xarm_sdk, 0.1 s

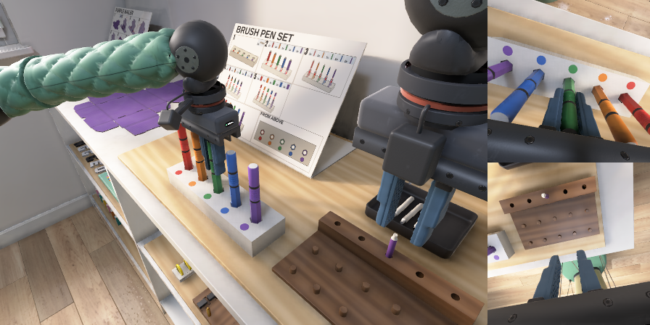R 532 -82 211, 0 0 -100, -18 -98 0, 24. L 594 249 113, 0 0 -100, 13 99 0, 17. Camera 277 -103 435, 62 55 -56, 63 -78 -6
right.set_servo_cartesian([532.1, -82.2, 210.8, -180.0, 0.1, -10.6])
right.set_gripper_position(189)
left.set_servo_cartesian([594.3, 249.3, 113.2, -179.9, -0.1, 172.2])
left.set_gripper_position(130)

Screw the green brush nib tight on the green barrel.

right.set_servo_cartesian([532.1, -82.3, 211.3, -180.0, 0.1, -10.6])
left.set_servo_cartesian([594.5, 249.4, 111.5, -180.3, 0.2, 146.7])
left.set_gripper_position(84)
